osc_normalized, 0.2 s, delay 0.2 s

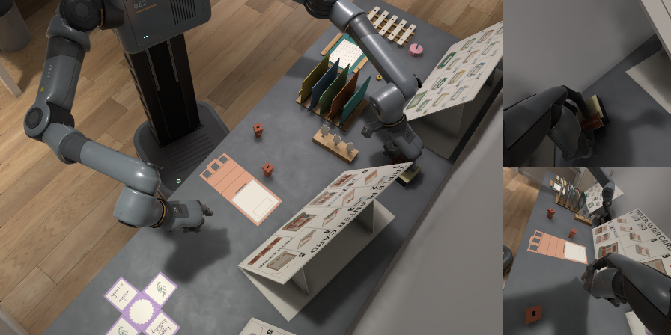R 639 -228 130, -2 -7 -100, 24 97 -7, 0, tips 35 77 95, 29 108 123, 6 40 64, -13 38 60. L 753 391 29, 2 1 -100, -94 -35 -2, 11, tips 17 -26 108, 25 -62 109, 6 -44 68, -13 -40 60. Camera 1075 -305 1195, -40 24 -88, 52 85 0

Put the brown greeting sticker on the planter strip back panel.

[0.000, 0.000, 0.000, 0.000, 0.000, 0.000, 1.00, 0.000, 0.000, 0.000, 0.000, 0.000, 0.000, 0.000, 0.000, 0.000, 0.000, 0.000, 0.000, 0.002, -0.008, 0.038, 0.000, 0.000, 0.000, 0.84, 0.000, 0.000, 0.000, 0.000, 0.000, 0.000, 0.000, 0.000, 0.000, 0.000, 0.000, 0.000]
